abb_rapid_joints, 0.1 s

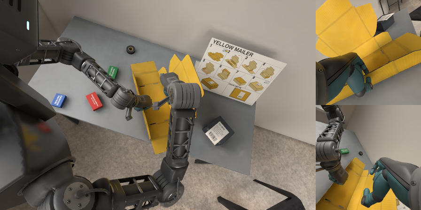R joints 44 32 -24 120 65 -100 -12, 475 -133 308, 11 -8 -99, 43 90 -3, 30, tips 16 16 107, 16 78 108, 6 44 74, -10 40 66. L joints 45 17 -80 108 14 -82 67, 424 -79 52, 0 -2 -100, -96 30 0, 0, tips 17 -34 107, 20 -48 107, 6 -45 63, -10 -43 56. Torso joints 311. Base. Camera 210 -273 913, 31 18 -93, 77 -62 14
T_ROB_R: MoveAbsJ [44.3,31.7,-24.3,120.4,65.2,-100.4,-12.5], vmax, fine, tool0;
T_ROB_R: g_MoveTo 30.0;
T_ROB_R: Set_thumb [15.6,15.8,107.2];
T_ROB_R: Set_index [16.0,77.8,107.8];
T_ROB_R: Set_middle [5.9,43.8,74.1];
T_ROB_R: Set_ring [-10.1,40.3,66.5];
T_ROB_L: MoveAbsJ [44.9,17.3,-79.9,107.9,13.9,-81.6,67.2], vmax, fine, tool0;
T_ROB_L: g_MoveTo 0.0;
T_ROB_L: Set_thumb [16.6,-34.5,106.9];
T_ROB_L: Set_index [19.7,-47.9,107.3];
T_ROB_L: Set_middle [6.4,-44.7,63.0];
T_ROB_L: Set_ring [-10.1,-43.0,56.0];
Set_torso [310.9];
Set_base [0.0,0.0,0.0];

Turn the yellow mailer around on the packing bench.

T_ROB_R: MoveAbsJ [44.1,31.8,-24.3,120.6,65.0,-100.3,-12.5], vmax, fine, tool0;
T_ROB_R: g_MoveTo 30.2;
T_ROB_R: Set_thumb [15.7,15.6,107.1];
T_ROB_R: Set_index [16.1,77.6,107.6];
T_ROB_R: Set_middle [6.0,43.8,74.2];
T_ROB_R: Set_ring [-10.1,40.3,66.6];
T_ROB_L: MoveAbsJ [43.1,9.5,-80.1,102.3,8.7,-89.0,74.6], vmax, fine, tool0;
T_ROB_L: Set_thumb [19.6,-51.5,93.9];
T_ROB_L: Set_index [25.8,-26.9,87.1];
T_ROB_L: Set_middle [6.4,-44.7,62.4];
Set_base [0.1,0.1,0.0];
